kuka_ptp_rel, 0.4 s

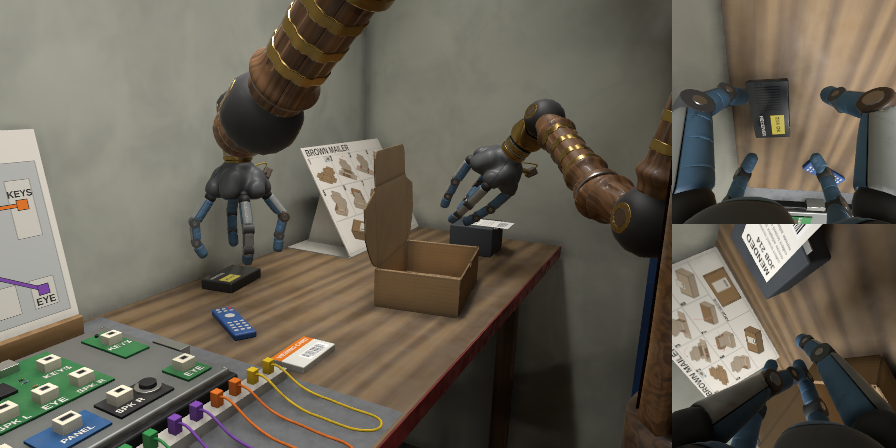R joints -36 9 61 110 19 -83 -156, 703 -358 140, 63 17 -76, -55 78 -29, 0, tips 0 27 161, 32 5 189, -1 35 190, -32 4 190. L joints 12 46 -41 56 29 -95 98, 819 157 85, -1 1 -100, -22 -97 0, 137, tips 0 79 179, 77 0 179, 0 -77 179, -76 0 179. Torso joints 445. Base. Camera -272 620 401, 82 -53 -22, -54 -84 1

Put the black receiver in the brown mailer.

L: PTP_REL {A1 -0.72, A2 0.62, A3 0.52, A4 -1.61, A5 0.17, A6 0.63, A7 1.00}
L: GRIP(116.8)
L: SET_thumb({thumb_x 0.0, thumb_y -5.6, thumb_z 0.1})
L: SET_index({index_x -8.4, index_y 0.0, index_z -0.5})
L: SET_middle({middle_x 0.0, middle_y 8.6, middle_z -0.5})
L: SET_ring({ring_x 8.5, ring_y 0.0, ring_z -0.5})
